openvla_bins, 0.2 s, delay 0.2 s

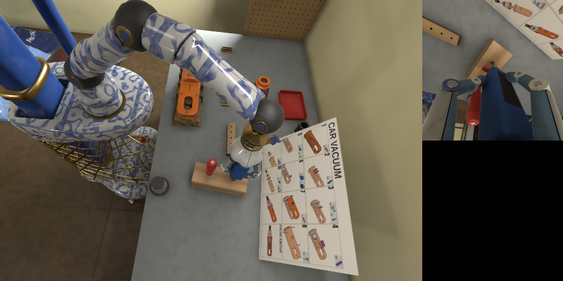R 79 86 672, -15 55 82, -8 83 -56, 35, tips 0 -20 144, 28 18 146, -22 8 144. Base. Camera 1582, 8 -44 -90

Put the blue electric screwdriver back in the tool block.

128 130 132 128 128 128 37 128 128 128 128 128 128 128 129 128 128 128 128
